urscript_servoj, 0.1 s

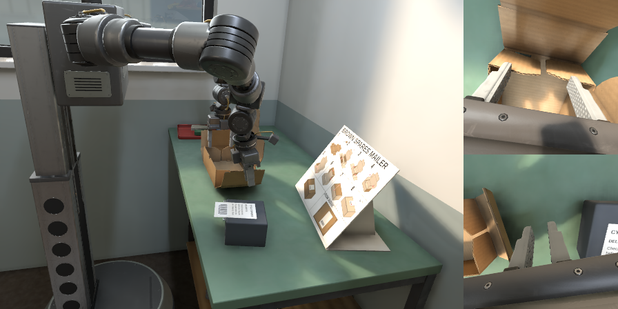R joints 96 44 -126 112 -49 -16 -27, 498 -294 956, 21 9 -97, 2 -100 -9, 21. L joints 86 9 -111 92 -69 -4 84, 486 77 932, -1 0 -100, 100 2 -1, 80. Torso joints 855. Base. Camera 203 -1137 1407, 24 89 -38, 97 -24 6
servoj([1.6842, 0.7617, -2.1915, 1.9626, -0.8614, -0.2732, -0.4698]) # right
rq_move(207) # right
servoj([1.5036, 0.1539, -1.9373, 1.6113, -1.1984, -0.0742, 1.4709]) # left
rq_move(70) # left
set_torso([0.855])
set_base([0.000, 0.000, 0.0000])

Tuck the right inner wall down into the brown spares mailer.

servoj([1.6231, 0.7018, -2.1830, 1.9239, -0.8388, -0.3054, -0.4508]) # right
servoj([1.4886, 0.1504, -1.9452, 1.5874, -1.1842, -0.0776, 1.4546]) # left
